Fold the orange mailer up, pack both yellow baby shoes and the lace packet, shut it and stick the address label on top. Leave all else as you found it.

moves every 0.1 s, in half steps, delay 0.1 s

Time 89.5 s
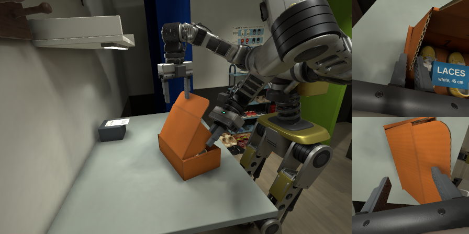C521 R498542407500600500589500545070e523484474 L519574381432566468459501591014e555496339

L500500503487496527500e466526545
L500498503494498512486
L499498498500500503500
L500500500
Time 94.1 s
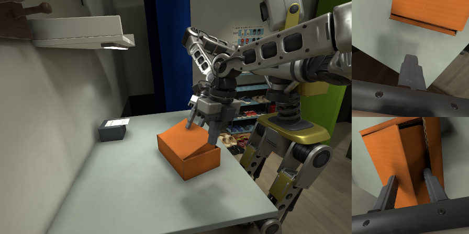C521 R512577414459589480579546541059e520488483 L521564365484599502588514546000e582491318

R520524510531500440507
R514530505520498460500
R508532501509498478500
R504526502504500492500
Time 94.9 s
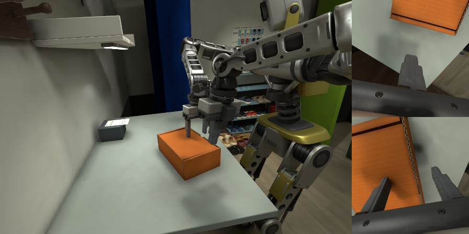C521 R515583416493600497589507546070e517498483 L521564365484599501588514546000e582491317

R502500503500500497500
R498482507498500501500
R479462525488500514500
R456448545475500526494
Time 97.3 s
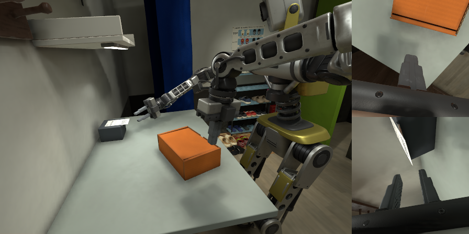C521 R442578466428521434526597503030e540542538 L521564365484599502588514546000e582491317

hold
hold
R497502500
R478508497
R456512495500498500500
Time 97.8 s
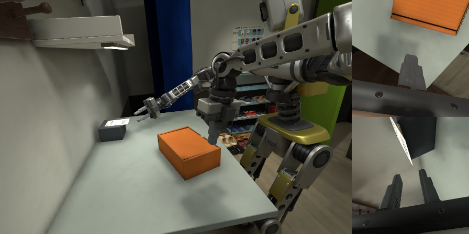C521 R442579466428521434526597503030e540543538 L521564365484599502588514546000e582491317

R445512493e454484454
R446510495e455480452
R458506496e465486459
R473504497e480492473
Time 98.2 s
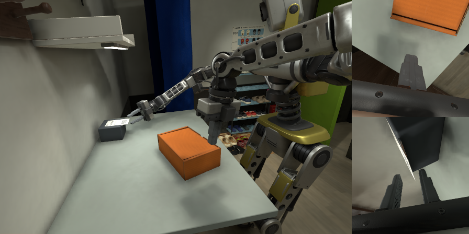C521 R432581465429521433526597503030e531540529 L521564365484599501588514546000e582491317

R487502499
R496500501
hold
R502500499500500500470
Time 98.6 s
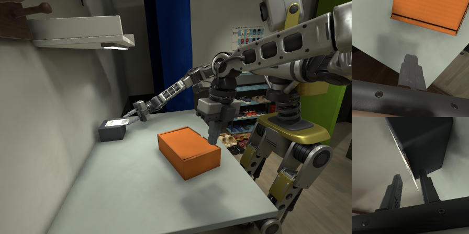C521 R428582465429521433526597503030e528539525 L521564365484599502588514546000e582491317

hold
hold
hold
hold
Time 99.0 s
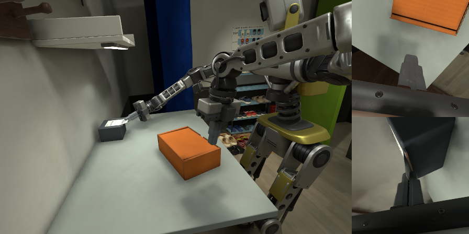C521 R428581464429521433525597503000e528539525 L521564365484599502588514546000e582491317

hold
R506498501
R511486502
R530460503e514466539
R545438504e527454557
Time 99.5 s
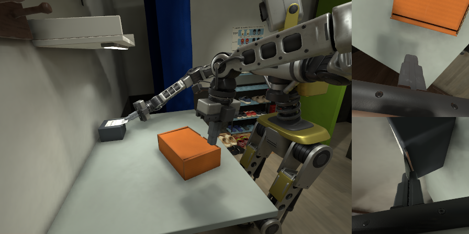C521 R429580464429521433526597503000e529538526 L521564365484599502588513546000e582491317

R566442489500496500500
R584458468500492500500
R594476456500490500500
R595484447500488500500
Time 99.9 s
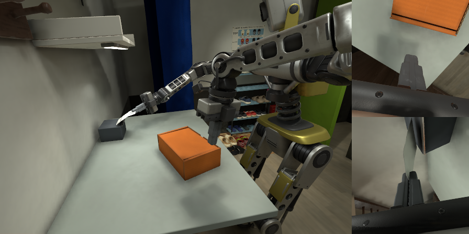C521 R442569462430521432525597504000e536533538 L521564365484599502588514546000e582491317

R596490445499486498500
R596492445500486500500
R597492446500488500500
R596490445498488501500 L498500501
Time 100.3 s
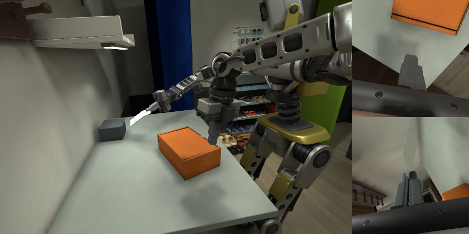C521 R463566450437522426525596507000e546540543 L521564365484599502588514546000e582491317

R593492441498488501500 L491502512499500498500
R590498437500488500500e527554485 L481504524499500496500
R585502433500488500500e524566472 L464504542500500493500
R581506428500488500500e525574459 L448506558500500490500
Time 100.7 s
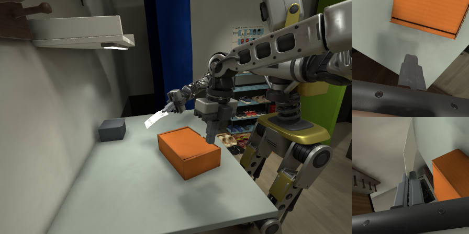C521 R483565438443522420525597509000e553552543 L519564368485599501588512546000e578491320

R579510425499488498500e527580448 L441506568499500488500
R575512423499488498500e528580437 L439506572499500488500
R574512421498488501500e532576429 L440506571500500490500
R570510426498488501500e538570427 L446506565500500490500
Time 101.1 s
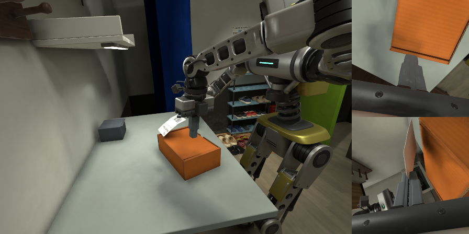C521 R500567422451522416524596511000e558569531 L507566381494600501588505546000e561491334

R555508443500492500500e532550442 L458504548500502493500
R537504463500496500500e522532459 L472502530499502496500
R519502481e512516479 L486500515
R505502494500498500500e504504492
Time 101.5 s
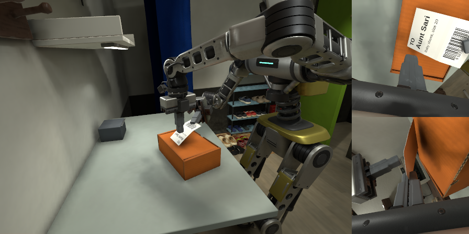C521 R512568409455521413523597511000e565580519 L498566392500600500589500546000e551494347

hold
hold
hold
hold
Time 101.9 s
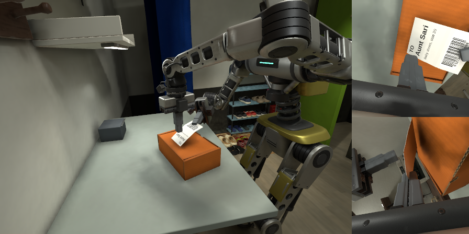C521 R513569408456521413523597512000e566581518 L498567393500600500589500546000e551494348

R500520500e515506497 L495518514
R500540500e528512494 L490536527
R498544501e528510497 L490548530
R498534501e520508497 L495552524
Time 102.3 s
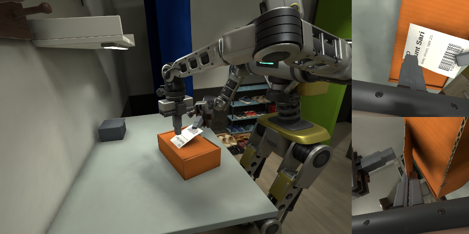C521 R513574408456521413523597512000e569582517 L496572397500600500589500546000e549496350

R500520500e515506494 L498550514
R502510499e512506493 L499544506
L498534501
L500524500
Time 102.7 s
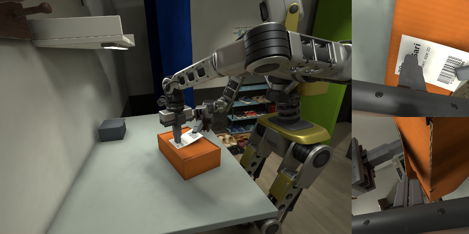C521 R513578408456521413523597512000e572584516 L496582399500600500589500546000e546502353

L500518500
R500500500500500500514
R500496500
R499492506
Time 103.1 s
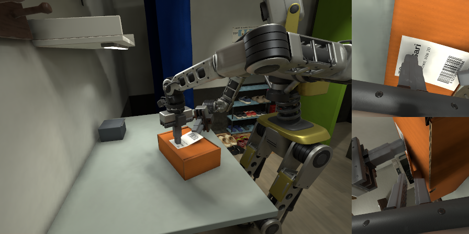C521 R513578408456521413523597512014e573584516 L496582399500600500589500546000e546503354

R495492531
R487492564
R467494576
R447496576 L500514500
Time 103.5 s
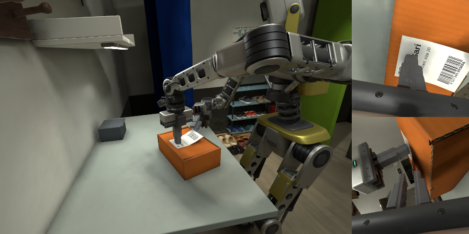C521 R511576417456521413523597512014e572580523 L496582399499600500589501546000e546503354

R433496574502500499500 L500500500
R429496569502500496506 L503486500
R440494554 L515482507
R457496539502502499500 L527488513
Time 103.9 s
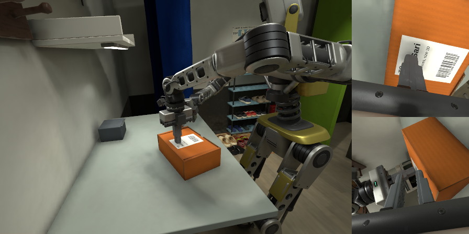C521 R497575432456522413524596513020e561562540 L496580399500600500589500546000e546502353

R465498530 L532498516
R462500530500502497510e479460513 L532500516
R450498539502502496500e502498503 L525512514
R439496549502502496510 L513528508
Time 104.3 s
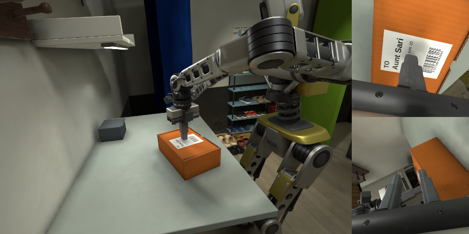C521 R488575440455524414525596513030e554549545 L503580403500600500589500546000e547500352

R441496548 L504530502e495508506
R456496535500500497504
R474500519 L502506499
L502488499
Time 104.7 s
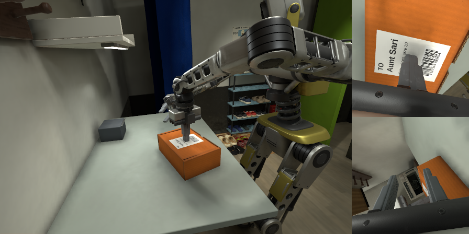C521 R478573449456526414528595514044e556553544 L504582403499600500589501546000e547500352

L520480510
L549484526
L552508527
L528530514
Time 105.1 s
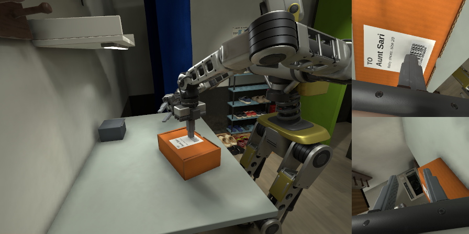C521 R477573449455526414528595514044e556553543 L511580407500600500589500546000e548497352

L508532504e495510506
hold
R498502501
hold
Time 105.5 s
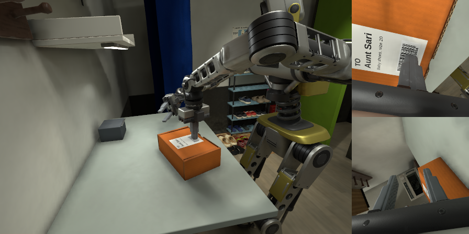C521 R477573449455526414527595514044e556553543 L512583408499600500589501546000e548497352

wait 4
R497502500
hold
R497502500
hold
hold
L500498500
L503478498
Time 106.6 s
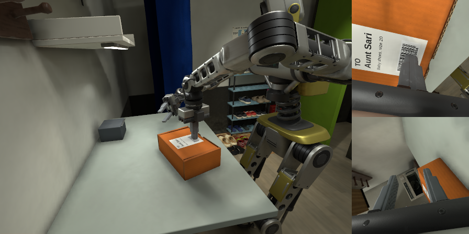C521 R477574449455526414528595514044e556554543 L513583408499600500589501546000e548497352

L515450479
L532432459500500500510
L548444437e553456437
L559464422500500500518e564466425
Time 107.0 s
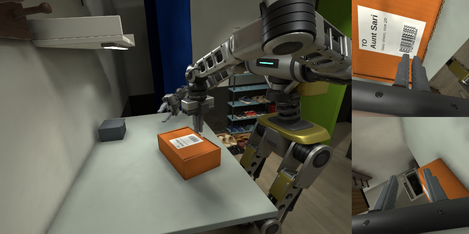C521 R477574449455526414528595514044e556553543 L517572402500600500589500546010e552492346

L564472415e574478418
L566472414499500498515e579486422
L566472414e586494424
L561474421499500498521e591502428
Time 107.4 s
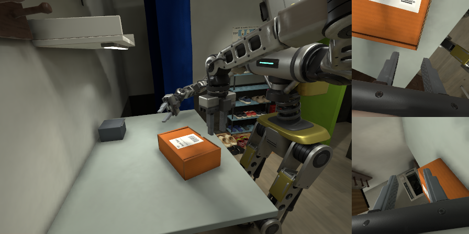C521 R477574449455526414528595514044e556553543 L531565383500600500589500546039e568487330

L548482437e574506448
L531488458e551506468
L515494479e524504485
Le506502495
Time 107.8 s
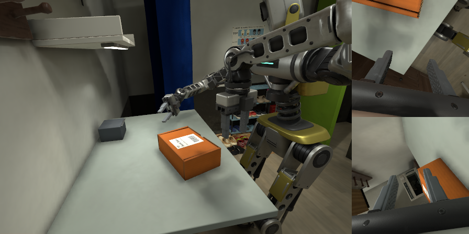C521 R477574449455526414528595514044e556554543 L540562372500600500589500546060e583488318

hold
hold
hold
hold
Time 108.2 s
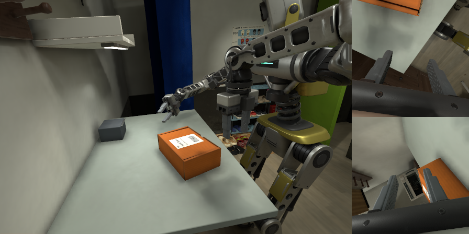C521 R477574449455526414528595514044e556554543 L540562371500600500589500546060e584488318

hold
hold
hold
hold
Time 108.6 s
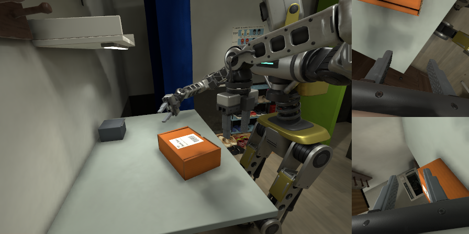C521 R477574449455526414528595514044e556553543 L540562371500600500589500546060e584488318

done
